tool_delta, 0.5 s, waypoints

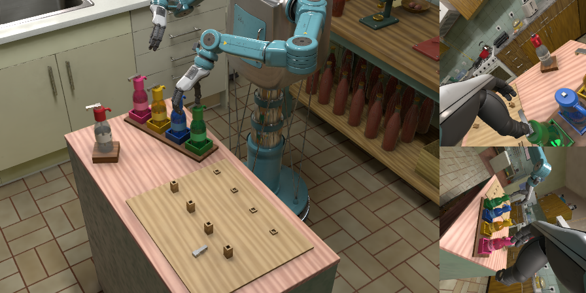R -250 987 1808, -38 88 -27, 22 -20 -95, 67, tips 15 6 124, 21 88 126, 4 87 126. L -102 1005 1434, 0 100 0, 71 0 70, 63, tips 15 -7 124, 24 -84 126, 7 -85 126. Base. Camera 2098, 0 63 77, 100 0 0

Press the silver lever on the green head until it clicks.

R499501501t500500500i500500500 L499501524500500500487t501496501i500500500m500500500 B500500500
